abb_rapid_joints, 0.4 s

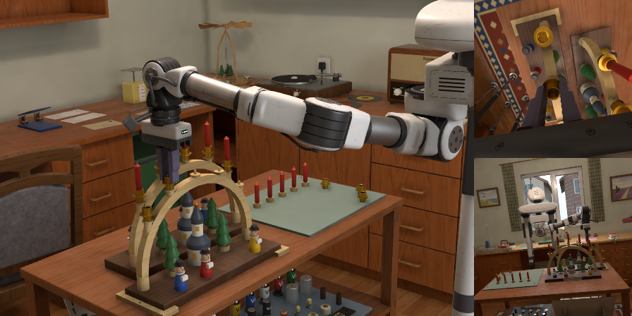R joints -75 103 82 75 79 102 98, 717 348 257, 0 -1 -100, 98 -18 0, 20. Torso joints 636. Base. Camera -143 1484 706, 50 -82 -28, -86 -51 -3
MoveAbsJ [-74.8,103.1,81.6,74.9,78.8,101.6,98.1], vmax, fine, tool0;
g_MoveTo 19.8;
Set_torso [635.6];
Set_base [0.0,0.0,0.0];

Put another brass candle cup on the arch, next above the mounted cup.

MoveAbsJ [-74.8,103.0,81.6,75.0,78.9,101.5,98.1], vmax, fine, tool0;
g_MoveTo 33.8;
Set_base [0.1,0.0,0.0];
